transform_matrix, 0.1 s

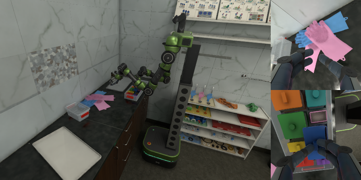R 406 31 110, -1 2 -100, -100 7 2, 5, tips 0 -12 145, 12 10 147, -12 10 147. L 627 225 196, 61 28 -74, -26 -81 -52, 12, tips 0 15 145, 12 -14 147, -12 -14 146. Base. Camera -10 1477 866, 25 -85 -46, -95 -31 6
right matrix: -0.070 -0.997 -0.014 0.406 -0.997 0.069 0.018 0.031 -0.017 0.015 -1.000 0.110; gripper: 0.005; thumb: 0.000 -0.012 0.145; index: 0.012 0.010 0.147; middle: -0.012 0.010 0.147
left matrix: 0.749 -0.260 0.609 0.627 -0.510 -0.814 0.280 0.225 0.423 -0.520 -0.742 0.196; gripper: 0.012; thumb: 0.000 0.015 0.145; index: 0.012 -0.014 0.147; middle: -0.012 -0.014 0.146
base: 0.000 0.000 0.000

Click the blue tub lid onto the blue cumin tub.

right matrix: -0.009 -1.000 -0.022 0.389 -1.000 0.008 0.022 0.042 -0.022 0.023 -1.000 0.102; gripper: 0.000; thumb: 0.000 -0.004 0.141; index: 0.012 0.002 0.143; middle: -0.012 0.002 0.143
left matrix: 0.749 -0.260 0.609 0.627 -0.510 -0.814 0.280 0.225 0.423 -0.520 -0.742 0.195; thumb: 0.000 0.016 0.145
